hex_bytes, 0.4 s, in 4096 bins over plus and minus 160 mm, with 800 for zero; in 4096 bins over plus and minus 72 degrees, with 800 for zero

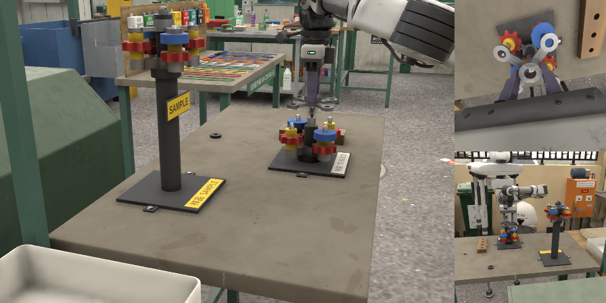R 203 245 1114, 1 100 0, 32 0 95, 40. Base. Camera 1265, 0 33 94, 100 0 0

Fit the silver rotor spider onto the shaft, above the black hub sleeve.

8067FC949800800800BB0800800800
